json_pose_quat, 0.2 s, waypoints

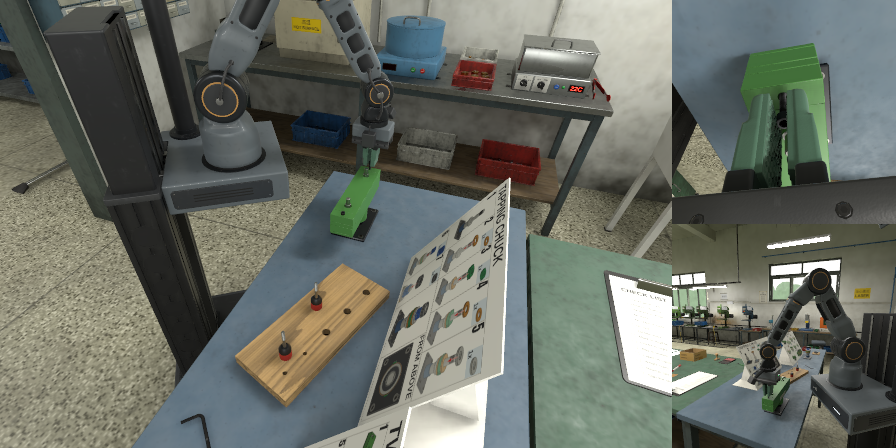R 409 -48 138, 0 0 -100, 82 -58 -1, 8. Base. Camera 80 -898 645, 21 75 -63, 97 -26 1
{"arm": {"position": [0.409, -0.048, 0.138], "rotation": [0.003, -0.888, -0.459, 0.001], "gripper": 0.008}, "base": [0.000, 0.000, 0.000]}

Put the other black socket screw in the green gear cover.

{"arm": {"position": [0.409, -0.048, 0.128], "gripper": 0.000}}
